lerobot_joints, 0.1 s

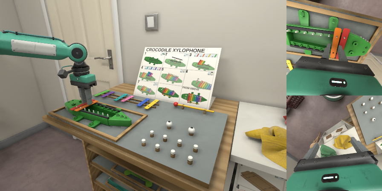R joints 101 37 -86 99 -79 99 -110, 577 -153 281, 0 0 -100, 10 100 0, 110. L joints 90 94 -102 114 85 -79 38, 415 540 73, 0 0 -100, -30 95 0, 26. Torso joints 639. Base. Camera 197 -109 336, 60 72 -36, 76 -65 -4
{"right_j1.pos": 101.4, "right_j2.pos": 36.8, "right_j3.pos": -85.6, "right_j4.pos": 99.5, "right_j5.pos": -79.0, "right_j6.pos": 99.4, "right_j7.pos": -110.4, "right_grip.pos": 100, "left_j1.pos": 89.8, "left_j2.pos": 93.6, "left_j3.pos": -101.7, "left_j4.pos": 114.1, "left_j5.pos": 84.9, "left_j6.pos": -78.7, "left_j7.pos": 38.3, "left_grip.pos": 24, "t1.pos": 639.1, "forward.pos": 0.0, "left.pos": 0.0, "turn_left.pos": 0.0}

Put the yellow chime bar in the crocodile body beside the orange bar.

{"right_j1.pos": 101.4, "right_j2.pos": 36.7, "right_j3.pos": -85.6, "right_j4.pos": 99.3, "right_j5.pos": -79.1, "right_j6.pos": 99.4, "right_j7.pos": -110.5, "right_grip.pos": 100, "left_j1.pos": 90.1, "left_j2.pos": 89.2, "left_j3.pos": -100.2, "left_j4.pos": 112.2, "left_j5.pos": 86.1, "left_j6.pos": -80.4, "left_j7.pos": 40.5, "left_grip.pos": 26, "t1.pos": 639.1, "forward.pos": 0.0, "left.pos": 0.0, "turn_left.pos": 0.0}
